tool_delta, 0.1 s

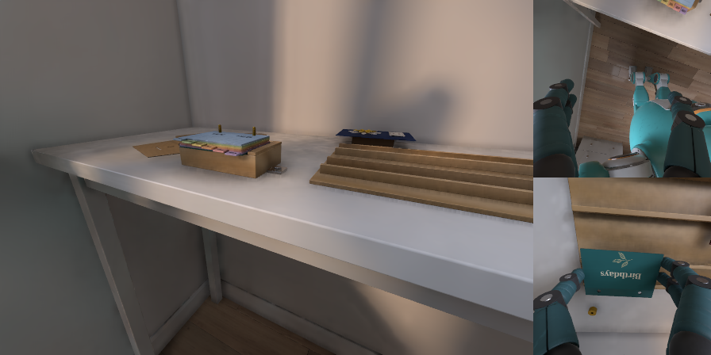R 537 52 141, -2 100 1, -94 -2 35, 103, tips 0 -62 146, 12 60 147, -12 57 147. L -210 -112 125, 0 100 0, 98 0 -22, 126, tips 0 75 145, 12 -74 147, -12 -74 147. Base. Camera 92, 0 35 94, 100 0 0

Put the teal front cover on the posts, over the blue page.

R501512471500500500485t500506501i500494501m500496501 L500500500 B500500500
